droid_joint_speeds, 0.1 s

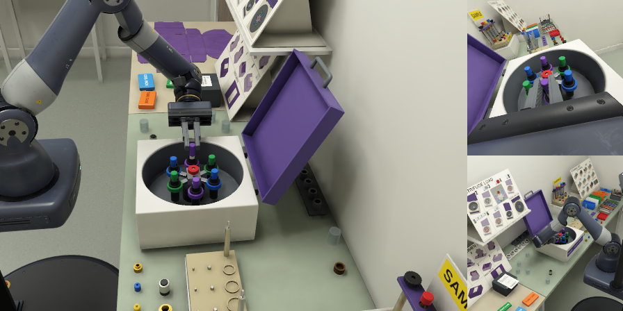R joints -27 51 88 -57 92 -37, 472 -2 158, -1 -94 -33, -100 1 1, 15. Torso joints 494. Base. Camera 400 -862 792, 16 78 -61, 99 -16 6

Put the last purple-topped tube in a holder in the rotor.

[0.02, 0.08, 0.00, -0.01, -0.06, 0.07, 0.91, 0.000, 0.000, 0.000, 0.00]
